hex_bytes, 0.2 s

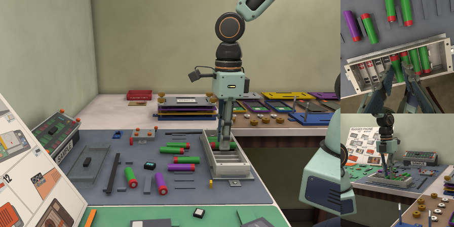R 140 275 646, 0 100 0, -2 0 100, 23. Base. Camera 1146, 0 30 95, 100 0 0

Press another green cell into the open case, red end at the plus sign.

7FF7FC7FB800800800C43800800800
